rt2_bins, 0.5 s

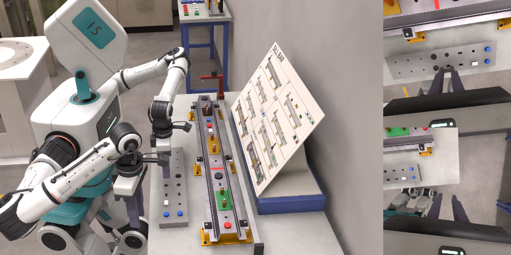R 352 -372 213, 0 0 -100, 0 -100 0, 31. L 341 -24 82, 0 -1 -100, 24 -97 1, 21. Base. Camera 648 -1070 982, -16 82 -55, 98 18 -3

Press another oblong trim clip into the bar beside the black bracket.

0 128 128 128 128 128 128 194 124 219 145 128 128 128 255 128 128 128
